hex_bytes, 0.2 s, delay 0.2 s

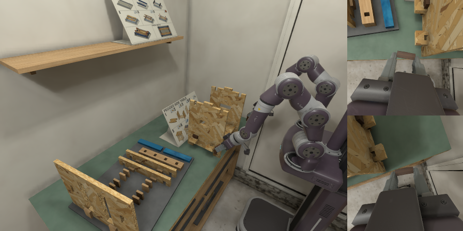R 597 711 1177, -34 86 37, 74 0 68, 39. L 271 704 790, -41 81 41, 73 3 68, 39. Base. Camera 1678, 0 52 85, 100 0 0

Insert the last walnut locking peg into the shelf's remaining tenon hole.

84A7C883294A7EE5F3B1184B80F8396BA7D2A3AB11800800800
